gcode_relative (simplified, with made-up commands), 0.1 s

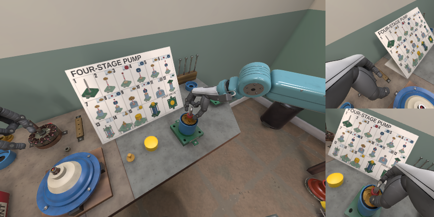R 476 -188 129, -11 33 -94, 95 32 0, 20, tips 15 22 124, 16 71 125, 6 44 72. L 419 300 202, 0 -34 -94, -100 0 0, 19, tips 15 -23 124, 15 -70 125, 7 -43 74. Base. Camera 181 -16 482, 68 -14 -72, -20 -98 0

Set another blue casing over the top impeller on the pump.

T1 G91 G1 X4.3 Y-9.1 Z10.7 A0.0 B0.0 C-0.5 S20.3
